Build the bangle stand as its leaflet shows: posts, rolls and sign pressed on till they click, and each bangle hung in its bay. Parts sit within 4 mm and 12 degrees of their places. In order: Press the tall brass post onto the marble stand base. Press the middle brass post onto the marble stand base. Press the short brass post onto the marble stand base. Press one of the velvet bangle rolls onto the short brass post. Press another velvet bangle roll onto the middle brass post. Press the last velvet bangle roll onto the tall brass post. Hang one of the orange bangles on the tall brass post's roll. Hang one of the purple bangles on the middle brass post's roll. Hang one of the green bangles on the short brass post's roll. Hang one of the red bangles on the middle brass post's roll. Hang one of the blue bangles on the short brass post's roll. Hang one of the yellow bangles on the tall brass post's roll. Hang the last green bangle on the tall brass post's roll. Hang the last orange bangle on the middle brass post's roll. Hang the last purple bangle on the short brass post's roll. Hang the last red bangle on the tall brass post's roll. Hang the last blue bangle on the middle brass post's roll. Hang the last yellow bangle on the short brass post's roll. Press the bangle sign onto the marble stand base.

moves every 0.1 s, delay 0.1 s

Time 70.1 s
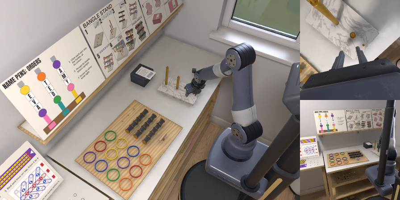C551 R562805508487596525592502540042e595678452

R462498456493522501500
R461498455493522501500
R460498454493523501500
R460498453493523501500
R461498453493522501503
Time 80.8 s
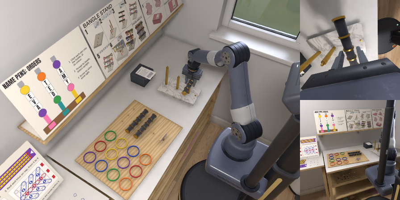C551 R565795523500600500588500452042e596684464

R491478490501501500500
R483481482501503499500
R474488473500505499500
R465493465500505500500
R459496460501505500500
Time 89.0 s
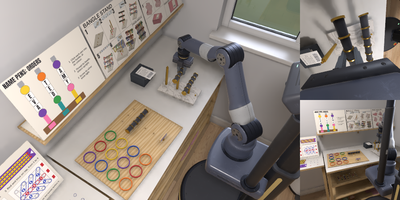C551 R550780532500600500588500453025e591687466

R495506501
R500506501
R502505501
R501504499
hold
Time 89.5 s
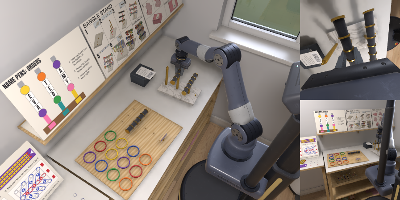C551 R548784533500600500588500453025e589689467

hold
hold
R500503500
R500508500
R501510499
R501512499
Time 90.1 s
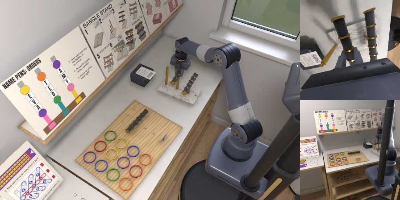C551 R548785533500600500588500453025e588689468

hold
hold
R501504499
R501497499
R501496499
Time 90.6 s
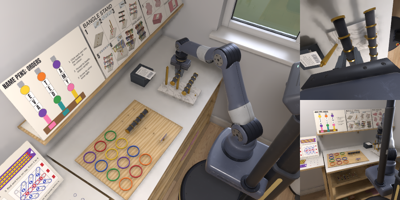C551 R548786533500600501588501453025e588689468

hold
hold
R501496499500500500512
hold
hold
hold
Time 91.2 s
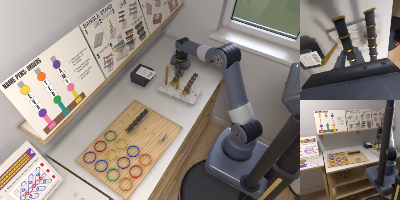C551 R548785533500600501588501453034e589689467

R500495499499500500505
R500486499
R497479495500501500503
R491477488499503501500
R482480478499506501500
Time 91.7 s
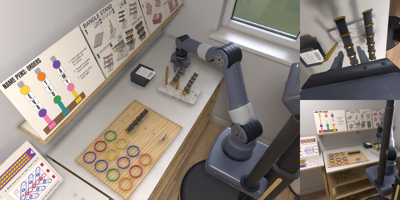C551 R547780532500600500588500452045e589688466

R473487469498509502500
R465494461498510503500
R460500455498510503500
R459505455498507502500
R458512455498505501500
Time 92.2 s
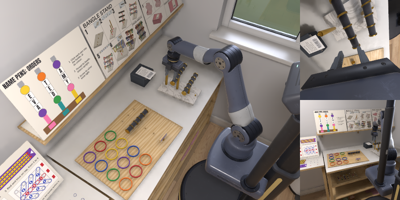C551 R531774515496600498579502439045e586684457

R458521459500501500500
R461529463501497499500
R463533464501495499500
R464532463501495499500
R464529459501496499500
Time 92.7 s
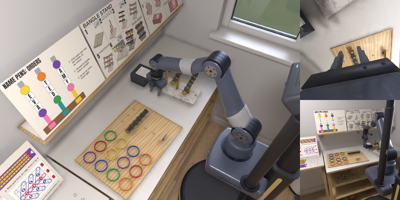C551 R509786493497600498579501439045e573688451

R464525456501497499500
R466521457501499499500
R469518460
R476516469500500500500
R486515481
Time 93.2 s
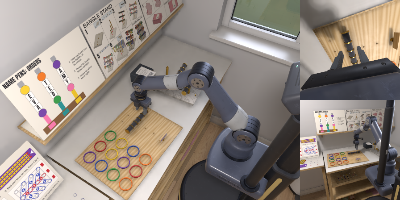C551 R490800470500600500582500442045e558697443

R494511492
R499505498
hold
hold
hold
hold
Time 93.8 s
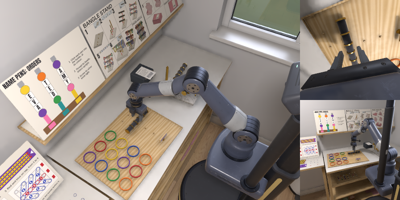C551 R486805465500600500582500442045e553700442

hold
hold
R502499501
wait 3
R501510500
R501520500500501500500
R500523501
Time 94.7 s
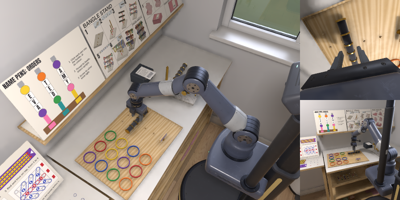C551 R486807465500600500582500442045e553701442

R500520501
R501512500
hold
hold
R501499500500500500460
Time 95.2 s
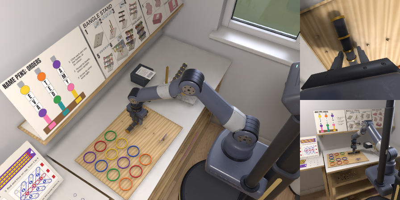C551 R486815465500600500581500442045e550705443

R501500500500500500460
R501500500500500500462
hold
hold
hold
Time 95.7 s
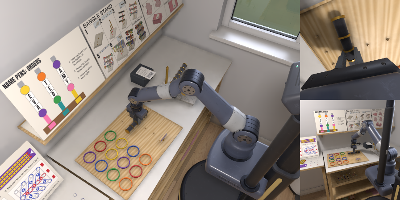C551 R486815465500600500581500442025e550705443

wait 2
R501489500
R502478501
R506468508
R512464516501499499500
R520465529501499498500
R528469540501499497500
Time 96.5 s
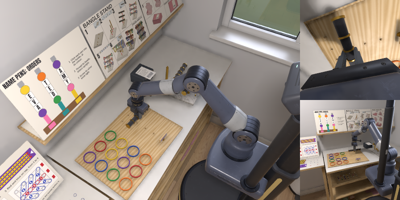C551 R488803469501600500582500442025e555699443

R533471547500498497500
R533471547500498497500
R534469547500498497500
R535469546500498498500
R537469544499497499500
